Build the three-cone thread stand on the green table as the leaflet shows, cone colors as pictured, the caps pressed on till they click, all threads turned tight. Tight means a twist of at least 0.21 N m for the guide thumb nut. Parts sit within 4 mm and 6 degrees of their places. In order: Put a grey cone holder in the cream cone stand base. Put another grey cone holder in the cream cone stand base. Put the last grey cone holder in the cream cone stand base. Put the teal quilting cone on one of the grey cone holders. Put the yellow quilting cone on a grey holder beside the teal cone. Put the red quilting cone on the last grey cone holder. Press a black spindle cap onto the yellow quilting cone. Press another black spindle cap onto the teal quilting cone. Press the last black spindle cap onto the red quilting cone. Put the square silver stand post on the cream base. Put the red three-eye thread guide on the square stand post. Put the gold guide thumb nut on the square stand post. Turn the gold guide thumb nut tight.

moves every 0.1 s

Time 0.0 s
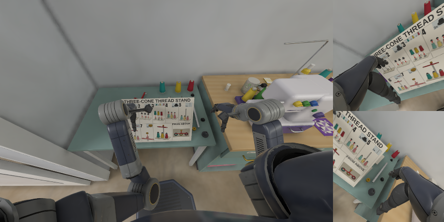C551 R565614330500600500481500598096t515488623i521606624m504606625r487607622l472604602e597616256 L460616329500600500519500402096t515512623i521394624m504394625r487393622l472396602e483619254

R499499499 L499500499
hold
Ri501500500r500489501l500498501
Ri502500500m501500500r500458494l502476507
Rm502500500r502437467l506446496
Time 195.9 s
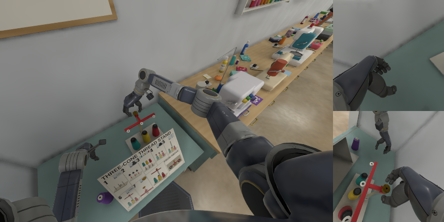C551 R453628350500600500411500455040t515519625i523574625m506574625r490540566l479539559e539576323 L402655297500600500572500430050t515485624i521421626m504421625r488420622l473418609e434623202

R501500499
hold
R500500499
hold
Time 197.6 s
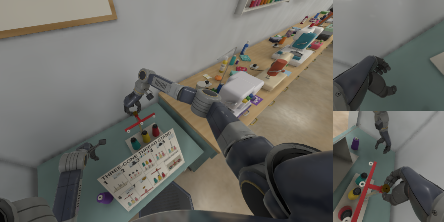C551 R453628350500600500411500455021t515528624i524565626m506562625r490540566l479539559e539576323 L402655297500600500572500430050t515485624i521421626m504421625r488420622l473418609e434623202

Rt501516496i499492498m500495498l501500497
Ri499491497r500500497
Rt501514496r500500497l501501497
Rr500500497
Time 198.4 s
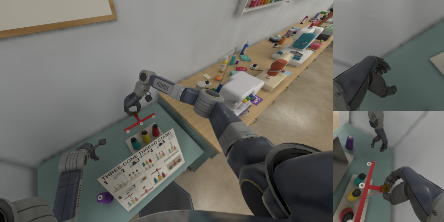C551 R453628350500600500405500468018t514530624i524564626m506562625r490540558l479540553e544577323 L402655297500600500572500430050t515485624i521421626m504421625r488420622l473418609e434623202

R502500499500536500500m499495498r500501498l500501498
R502500499500538500500
R501500499500538500500e515496501
R500499499500537501500t505513496r499501499l500501499
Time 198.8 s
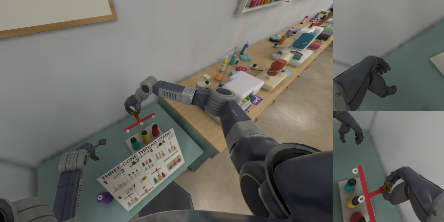C551 R453628351500600500403500524018t513530624i524564626m506562625r491541557l479541551e553575325 L402655297500600500572500430050t515485624i521421626m504421625r488420622l473418609e434623203

R500500498500537500500
R501500498499538500500
R501500499500540500500
R501500500500543500500e473497500
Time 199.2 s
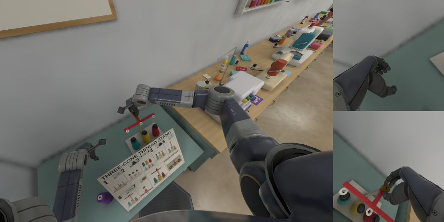C551 R453628350500600500432500573018t514530624i524564626m506561624r490542556l478542551e551574325 L402655297500600500572500430050t515485624i521421626m504421625r488420622l473418609e434623203

R500499499500545500500
R500499499500545499500
R500499499500545499500e456499492
R501499499500545499500
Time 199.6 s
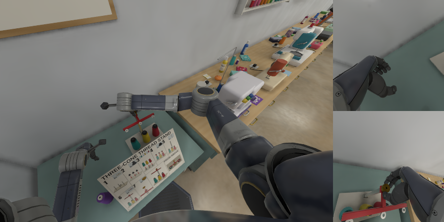C551 R453628351499600500493500600018t515530624i524564626m506561624r490542556l478542551e535573323 L402655297500600500572500430050t515485624i521421626m504421625r488420622l473418609e434623202

R502499499500545500500
R502499498499543500500
R502499497499528499500e470496487
hold
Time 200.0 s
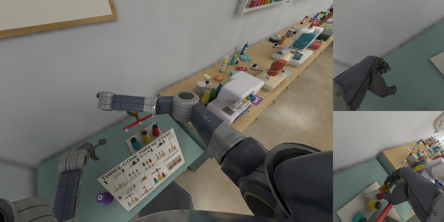C551 R454628350500600500549500587018t515530624i524564626m506561624r490542556l478542551e519573316 L402655297500600500572500430050t515485624i521421626m504421625r488420622l473418609e434623203

R502499499t503513497i498490497r500501500
R502499499500500500500
hold
Rt503511497i499492497m500497499
